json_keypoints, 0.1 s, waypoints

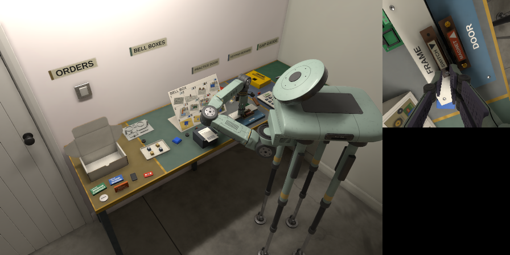R 344 -402 64, 0 0 -100, -25 97 0, 14. Base. Camera 525 1126 1221, 8 -75 -65, -100 -9 -2
{"arm": {"points": [344.6, -402.0, 183.7, 348.7, -418.4, 63.6, 340.2, -385.0, 63.7]}, "base": [0.0, 0.0, 0.000]}

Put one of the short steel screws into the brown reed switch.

{"arm": {"points": [343.7, -401.1, 183.6, 348.7, -418.3, 63.7, 340.3, -385.0, 63.5]}, "base": [0.0, 0.2, 0.001]}
